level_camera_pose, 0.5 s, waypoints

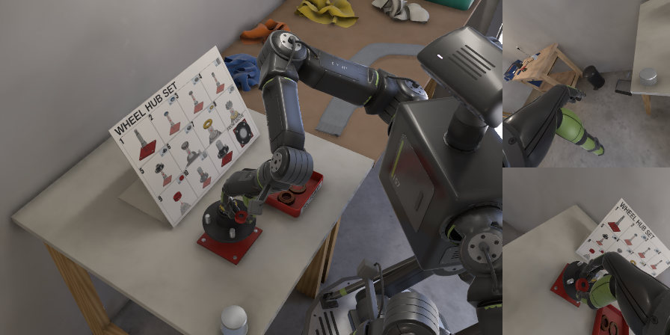R -21 831 654, 0 100 1, -86 0 51, 23, tips 15 26 125, 24 64 125, 6 64 126, -10 41 61, -21 40 56. L 97 765 270, 0 100 0, 99 0 16, 96, tips 15 12 123, 21 -106 124, 4 -106 125, -13 -107 122, -28 -104 102. Base. Camera 989, 0 72 69, 100 0 0
R495708413500600501414500551023t500500500i500500500m500500500r500500500l500500500 L524691317500600500599500516096t500500500i500500500m500500500r500500500l500500500 B500500500

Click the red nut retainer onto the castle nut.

R487701426500600501410500543009t500505499i499498500m500498500
